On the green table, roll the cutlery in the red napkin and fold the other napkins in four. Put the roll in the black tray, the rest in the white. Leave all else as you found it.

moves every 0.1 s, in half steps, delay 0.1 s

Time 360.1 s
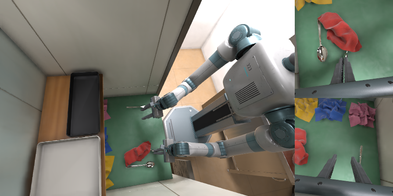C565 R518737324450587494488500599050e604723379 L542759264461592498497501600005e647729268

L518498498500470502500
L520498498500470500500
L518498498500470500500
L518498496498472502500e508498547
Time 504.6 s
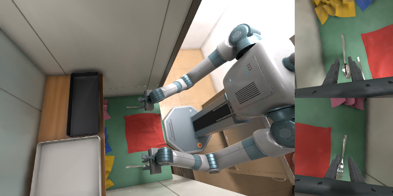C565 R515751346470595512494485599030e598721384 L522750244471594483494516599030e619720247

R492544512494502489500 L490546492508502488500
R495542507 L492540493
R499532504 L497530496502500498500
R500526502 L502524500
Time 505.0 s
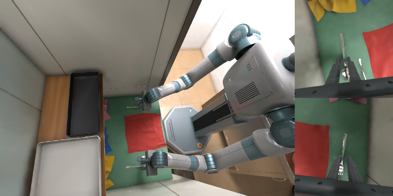C565 R513757347475596510494489599022e598721384 L520757243477596486495513599022e616719247

R503518504 L502518500
R500510502
hold
hold
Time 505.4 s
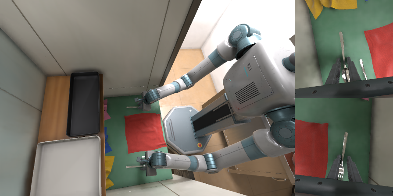C565 R513761348475596509494489599022e599722385 L520761243477596486495513599022e617719247

L502498502
hold
R502500500500500500478 L502498502500500500478
R502500498
R502498498
R502498498
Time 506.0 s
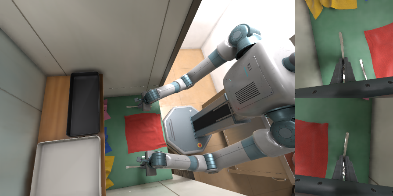C565 R513761347475596509494489599006e599721384 L520761243477596486495513599005e617719247

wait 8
L500498502
hold
hold
L500480508
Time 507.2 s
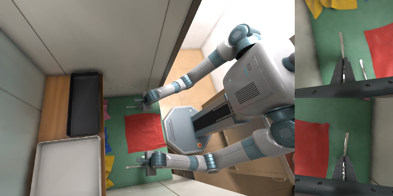C565 R513761347475596509494489599006e599721384 L520761243477596486495513599005e617719247

L499464515
L497454525
L500458537
L497468556500508500500
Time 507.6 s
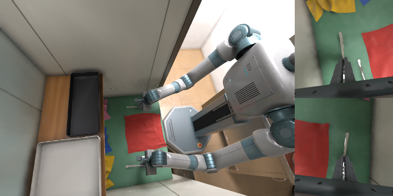C565 R513761347475596509494489599006e599721384 L519757245477596486495513599005e615719248

L495474575500518500500
L494482589500524500500
L494484599500524500500
L495488601500524500500
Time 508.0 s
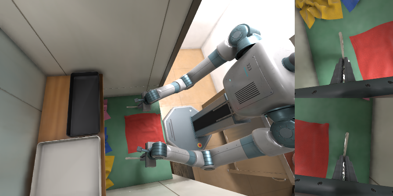C565 R513761347475596509494489599006e599721384 L518752257476596488504513599005e613719252

L494490597500526500500
L495494591500528498500
L495498583500530498500
L496500577502532498500
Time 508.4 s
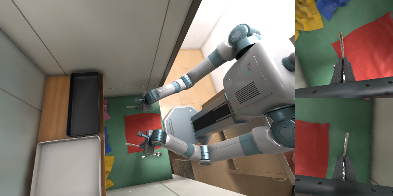C565 R513761347475596509494489599006e599721384 L517750274474596492520514597005e609719259

L497500572502534500500
L498500570500534498500
L498502566500530498500
L499500545500520500500
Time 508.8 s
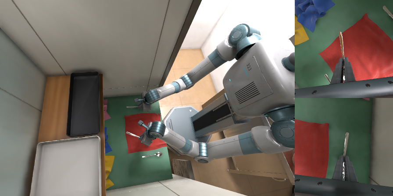C565 R513761347475596509494489599006e599721384 L516751288474597497540513591005e607718262

L501498522
hold
hold
hold
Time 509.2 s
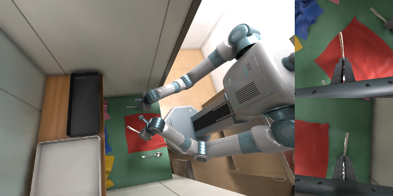C565 R513761347475596509494489599006e599721384 L516751294474597499547513587005e606718263

hold
L500498500
Le499502516
Le504506536
Le508508547
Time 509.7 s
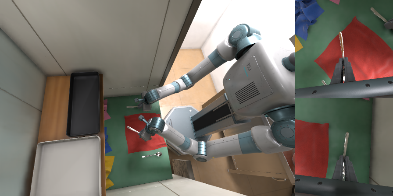C565 R513761347475596509494489599006e599721384 L515751293474597499547513587005e606718264

hold
hold
hold
L502500502500514500500
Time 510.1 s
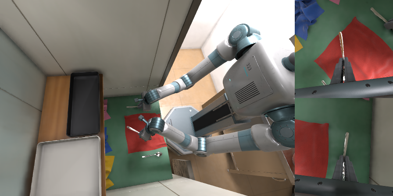C565 R513761347475596509494489599006e599721384 L515751294474597499547513587005e607719270

L501502504500528500500
L501502506500536500500
L501504506502536500500
L501504506502536498500
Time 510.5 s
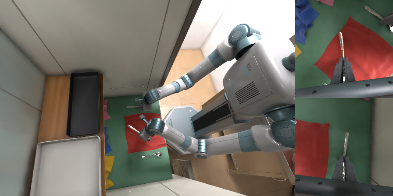C565 R513761347475596509494489599006e599721384 L515752294475597502559513580005e607719267

L501504506502538498500
L501502506500538500500
L501502506500538500500
L501502506502536500500
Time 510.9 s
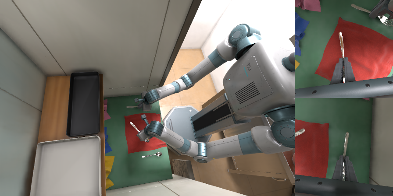C565 R513761347475596509494489599006e599721384 L515753295477597509576512564005e605717261

L501504506502536500500
L501504506502536500500e488490482
L501502506500538500500
L501502504500538500500
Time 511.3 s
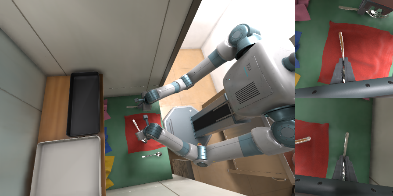C565 R513761347475596509494489599006e599721384 L515754296480597514589512545005e604716257

L503502505500538500500
L503506505502536500500
L503508505502534500500
L503512504500524500500
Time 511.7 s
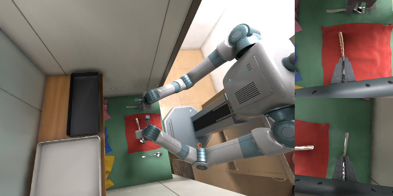C565 R513761347475596509494489599006e599721384 L515755297484597519597511523005e601713253

L502516502
L502522502
L502522502
L502516502
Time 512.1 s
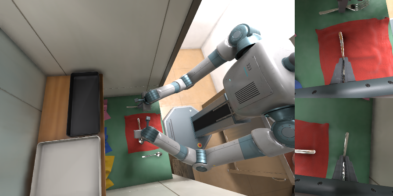C565 R513761347476596509494489599006e599721384 L515758297487597520599511512005e600713251

hold
hold
hold
L502498500500500500510
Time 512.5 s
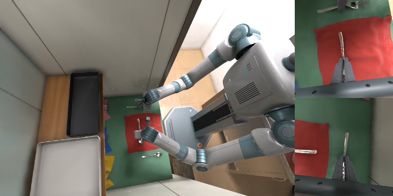C565 R513761347476596509494489599006e599721384 L515760297486597520599511512005e601713251

L502496498500500500513
L502494498
L502488498
R502494500 L502480498500498500500
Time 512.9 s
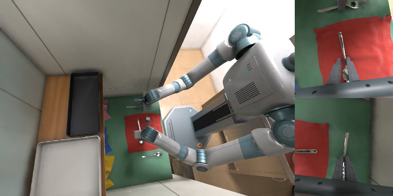C565 R513761347476596509494489599006e599721384 L515760297487597520599511512018e601713251

R502490498 L503470495500496500504
R503480493 L507464492500494500500
R504472491 L508464490500494500500
R505466485 L513470483500486502500
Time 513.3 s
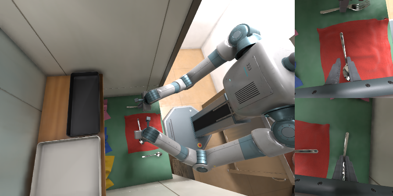C565 R513759346476596509494489599006e598721384 L516755296486597520598511515022e601712250

R506466478 L516476478502476502500
R506470468500496500500 L521484473502468502500e531518502
R508476460500490500500 L522488469504466501500
R508482451502488500500 L522492469504466501500
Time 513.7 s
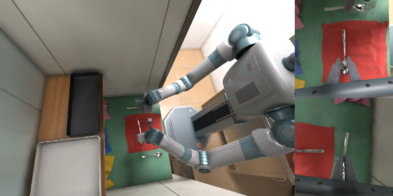C565 R514754342475596509493489599006e597720381 L518751292482596519595512530022e604714249

R511488447502486498500 L522492467502466502500
R511490445502486498500 L524492468502468502500
R511490445500486498500 L524492466502468502500
R511490447500486500500e487490478 L524492466502468502500
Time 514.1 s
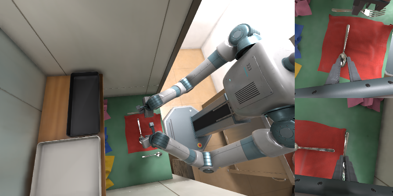C565 R516752332476597508484488598006e595719375 L522750285477596517586512549022e611717249

R512492450500486500500 L524492466502466502500
R509494457502482500500 L524492466503466504500
R507496464502476500500 L524492466503466504500
R506496468502474500500 L524492468502466502500
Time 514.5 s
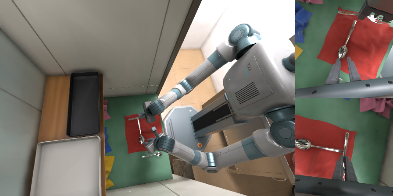C565 R517751323475597507474487596006e593717372 L526749279472595514574512567022e618720249

R506498472502472500500 L522494471502466502500
R507498474502472502500 L521496475502466502500
R507500474502472502500 L520500477503466504500e532514524
R507500474504472501500 L520502479503466504500
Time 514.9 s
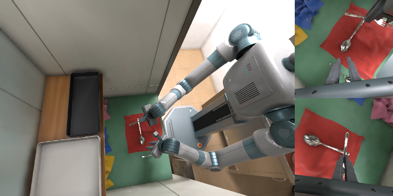C565 R518751317474596504458485590006e591716371 L530748273469594509557511581022e624722250

R507500474504472499500 L521504481503464504500
R505498474504472499500 L518504480501464504500
R505498474502472500500 L517506482501464504500
R507500474502472502500 L519506482501464504500
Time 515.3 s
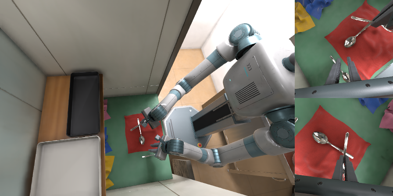C565 R519751312474596502443483580006e590715371 L533749270465594503538511592022e630725255

R507500476502472502500 L519504482503464504500
R509498474502472502500 L521504481503464504500
R507498474502472500500 L518504480503464504500
R506498472504472499500 L520506479501464504500
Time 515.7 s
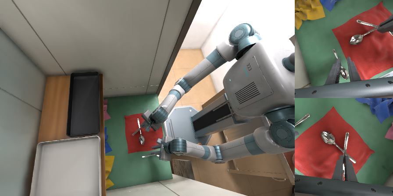C565 R520752307473596499430481569006e588714372 L536750266463593497516509598022e636727260

R507500474504472499500 L521506481500464502500
R507500474502472502500 L521504481500464502500
R507498476502474502500 L519504484503466504500
R505496485 L514502489501478504500
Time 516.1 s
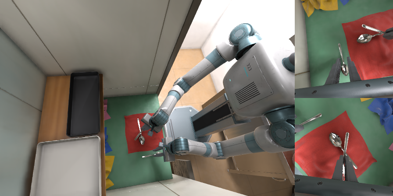C565 R521752302473596497419479555006e585713371 L540752262463592490493508599022e640728265

R503496493500492500500 L507500496500490502500
hold
hold
hold
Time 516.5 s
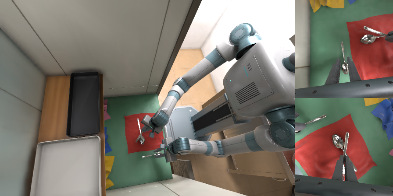C565 R521752301473596495416479550006e584712371 L541752261463592488486508599022e642729268

R502498502
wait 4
Re504500491
Re518506480
Re530508469
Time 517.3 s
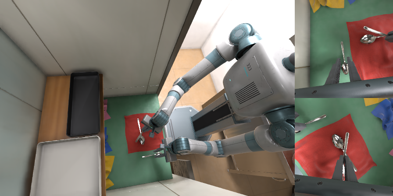C565 R521752301473596495416479550006e585712371 L541752261463592488486508599022e642729268

hold
Re515502483
R500498502502500502500
hold
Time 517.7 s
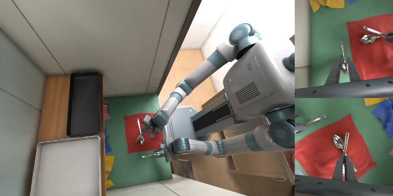C565 R521752300473596495416479550006e589714367 L541752261463592488486508599022e642728268

hold
hold
R502500502498488502500
R502500502499476504500
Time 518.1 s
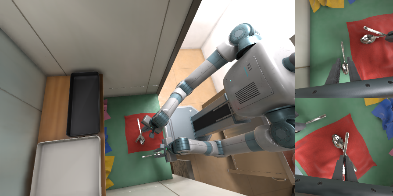C565 R521752300473596496416479550006e590714366 L541752261463592488486508599022e642728268

R502502502499468506500
R504502501499468506500
R504502499500468508500
R504502499500466508500
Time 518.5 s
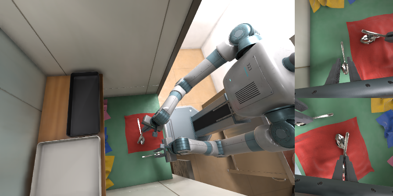C565 R521752300471595491409475533006e589715371 L541752261463592488486508599022e642728268

R504500499500466508500
R504502501499466506500 L500500500
R504502499499466506500 L496506499502498498500
R502502500499466506500 L491514498
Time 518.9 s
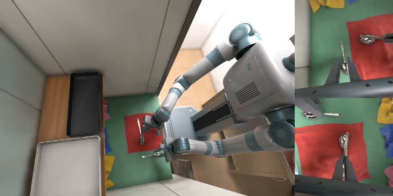C565 R522753300469594484405471513006e588715377 L541752261463592488486508599022e642728268

R504502499499468506500 L489520496503496495500
R504502501500468508500 L489522496503496495500
R506502499500468508500 L491518498
R504506499499468506500 L496516499
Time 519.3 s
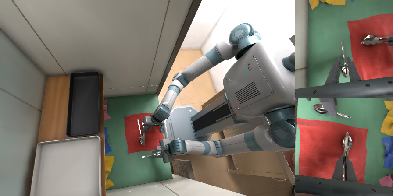C565 R522754300469592478406466493006e586715384 L539756260466593489484506598022e639728268

R504512499499478504500 L500516500
R502518502 L502516500
R502522502 L502514500
R500522502 L502512500
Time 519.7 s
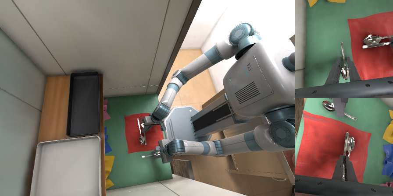C565 R522757299469591474408464482006e585715388 L538759260466593489484506598022e640728269

R500514500 L500508500
R500506502 L500504502
hold
hold
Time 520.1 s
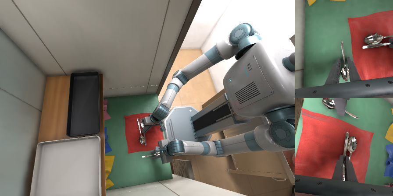C565 R522759299469591474408464482006e586716388 L538761260466593489484506598022e640728269

hold
R502498500500500500508 L502498502500500500478
hold
hold
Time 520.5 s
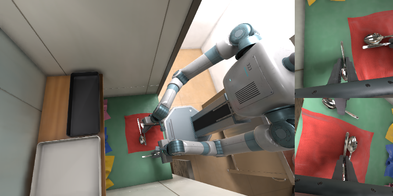C565 R522760299469591474408464482007e586716388 L538761260466593489484506598005e640728269

hold
R500498502500500500510
R500498502500500500503
hold
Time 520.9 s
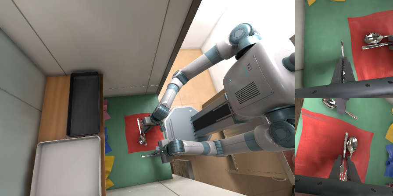C565 R522760299469592474408464482017e586716388 L538761260466593489484506598004e640728269

hold
R502498502500500502505
hold
hold
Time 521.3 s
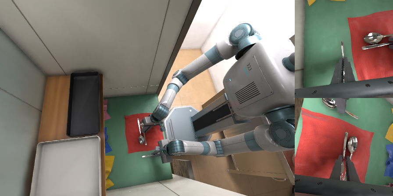C565 R522760300469591474408464482015e586715388 L538761260466593489484506598004e640728269

hold
R502496502
R505482503500504500500
R506466507498506498505
R508456509498510498500
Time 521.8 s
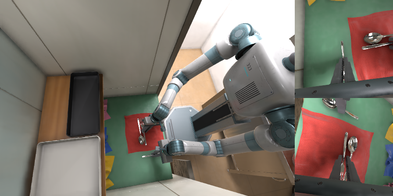C565 R522759300469591474408464482015e586716388 L538761260466593489484506598004e640728269

R508456509498510500500
R507470505
hold
hold
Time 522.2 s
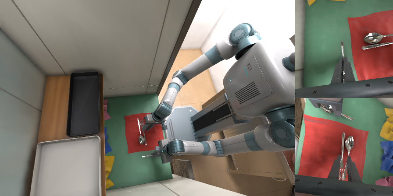C565 R523752301467591475408464488020e586716388 L538761260466593489484506598004e640728269

hold
R500498502
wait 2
R495494507499514496500 L500488502
R489492515497528495503 L500476502
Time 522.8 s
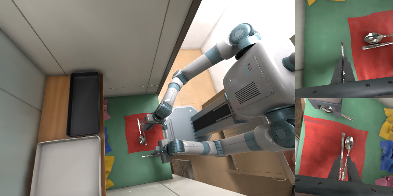C565 R523751301467591475408464488020e586715388 L538761260466593489484506598004e640728269

R483490518497538495500 L501468504
R484492520497538495500 L499466504
R484490520497538495500 L497468507
R484490520496538493503 L496472509500502500500
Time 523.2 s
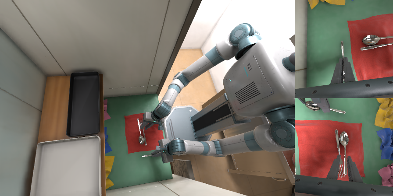C565 R520750304466592480406468510023e587716385 L538756260466593489484506598004e639728269

R484490520497540495500 L493478516500510498500
R484492520497540495500 L490480521500518498500
R484492520497540495500 L487484523498522498500
R484490520497538495500 L485486528500524500500
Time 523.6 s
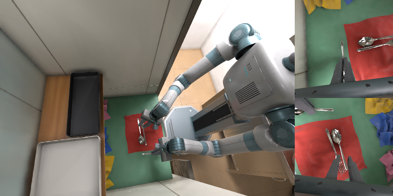C565 R517749307466593487410472534026e588716380 L536752263466594491491507599004e635728268

R485490517496538493500 L484490530500524500500
R484490520497538495504 L482490530500524500500
R484492520497540495500 L482490530500524500500
R482492520497538495500 L484490530500524498500
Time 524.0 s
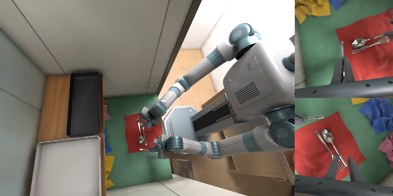C565 R514747311467594493420476555030e588715375 L533750268465594495506507600004e632727266

R480494521495538495500 L484490530498524498500
R477496519493538497500 L483490528498524500500
R475500519492538500500 L484492530498528500500
R476502521492536502504 L484494530498532500500
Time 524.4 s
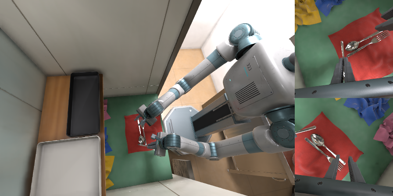C565 R510747314469595497435481574030e588714371 L529749273465594500521508597004e628726264

R475502519492536502500 L484496530498534500500
R474502520490536500500 L486498530498534498500
R474502520490536500500 L485498528498534498500
R474502522492536500500 L484498530498536500500
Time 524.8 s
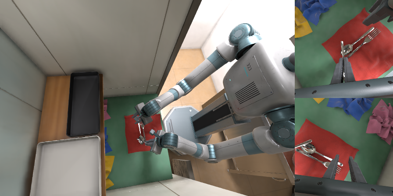C565 R505748317468595499454486588034e589714368 L526749278466594505541509591004e624724261

R475500519492536500500 L486500530498536500500
R475500519492536500504e490492490 L486498530498536500500
R474500520492538502500e488492492 L485498528498534500500
R474502522492538502500 L486498530498534500500
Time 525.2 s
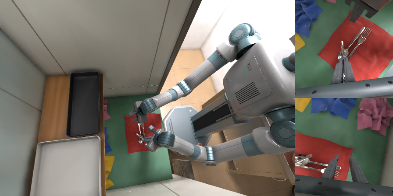C565 R500748321469595501475491596038e588712365 L523749283469594511560511579004e619722257

R474502522492536500500 L486498530498534498500
R475502519490536500500e485490497 L489500527498534498500
R477502519490536500500e483490497 L490500522498534500500
R481502516492534502503 L494502518500534500500
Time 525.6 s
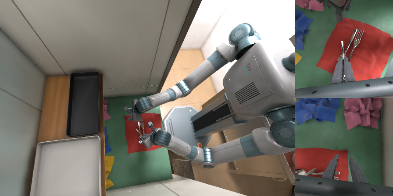C565 R495749324469595503498496600038e586711364 L521749288472595516576511564004e614720255

R486500513494524501500 L495504515500536500500e479488488
R491500506 L497504515500536500500
R495500505 L499506515500536500500
R498502502 L499504513498534500500
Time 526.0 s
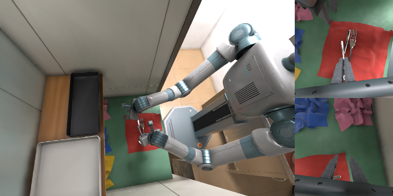C565 R492749326469595504512500599041e584710363 L519751291477595522588511546004e611718252

L498504511498534500500
R500502502 L498506511500534500500
L499506513500534500500
R500500502 L499506513500532500500
